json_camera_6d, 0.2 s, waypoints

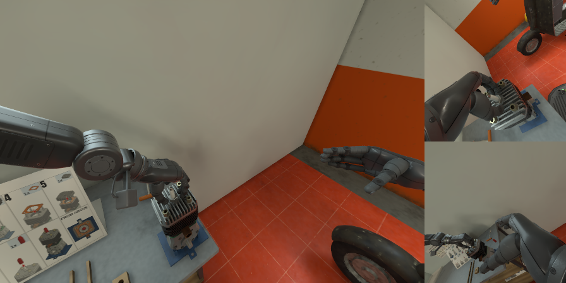R 303 60 363, -97 23 -1, -14 -55 82, 96, tips 15 -12 123, 21 106 124, 4 106 125, -13 107 122, -28 104 102. L -107 149 440, 0 79 61, -83 34 -45, 29, tips 15 -24 125, 24 -69 126, 6 -69 126, -10 -41 66, -22 -39 59. Base. Camera 639, 0 -80 -61
{"right": {"position": [0.303, 0.060, 0.363], "rotation": [-0.182, -0.804, -0.566, -0.136, -0.550, 0.824], "gripper": 0.096, "thumb": [0.015, -0.012, 0.123], "index": [0.021, 0.106, 0.124], "middle": [0.004, 0.106, 0.125], "ring": [-0.013, 0.107, 0.122], "little": [-0.028, 0.104, 0.102]}, "left": {"position": [-0.107, 0.149, 0.440], "rotation": [0.564, 0.501, -0.656, -0.826, 0.342, -0.449], "gripper": 0.029, "thumb": [0.015, -0.024, 0.125], "index": [0.024, -0.069, 0.126], "middle": [0.006, -0.069, 0.126], "ring": [-0.010, -0.041, 0.066], "little": [-0.022, -0.039, 0.059]}, "base": [0.000, 0.000, 0.000]}

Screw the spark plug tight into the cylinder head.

{"right": {"position": [0.304, 0.061, 0.363], "rotation": [-0.182, -0.804, -0.566, -0.135, -0.550, 0.824], "gripper": 0.096, "thumb": [0.015, -0.012, 0.123], "index": [0.021, 0.106, 0.124], "middle": [0.004, 0.106, 0.125], "ring": [-0.013, 0.107, 0.122], "little": [-0.028, 0.104, 0.102]}, "left": {"position": [-0.107, 0.149, 0.440], "rotation": [0.654, 0.460, -0.601, -0.757, 0.396, -0.521], "gripper": 0.029, "thumb": [0.015, -0.024, 0.125], "index": [0.024, -0.069, 0.126], "middle": [0.006, -0.068, 0.125], "ring": [-0.010, -0.041, 0.066], "little": [-0.022, -0.040, 0.059]}, "base": [0.000, 0.000, 0.000]}
